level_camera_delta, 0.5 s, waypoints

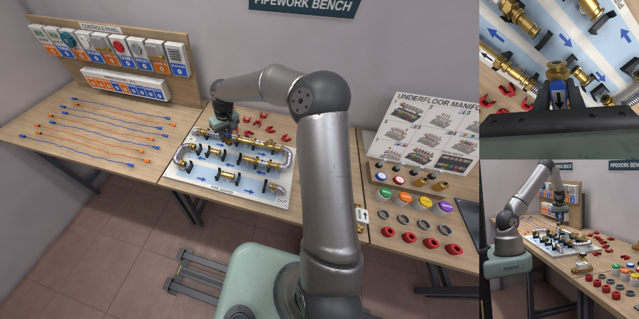R -59 570 534, 0 100 0, -85 0 -53, 25. Base. Camera 708, 0 81 59, 100 0 0

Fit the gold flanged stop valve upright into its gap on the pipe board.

R395522507501426500475
